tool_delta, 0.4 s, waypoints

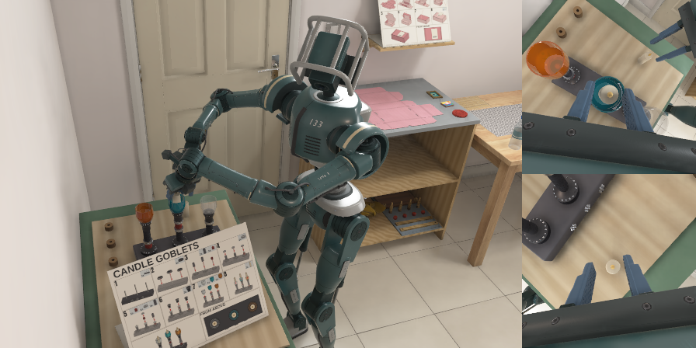R -248 1141 1557, -16 87 -47, -95 0 32, 41. L -246 1006 1361, -33 86 38, 75 -1 66, 40. Base. Camera 2115, 2 56 83, 100 -3 0

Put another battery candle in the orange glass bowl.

R487500525 L500500500500500500500 B500500500
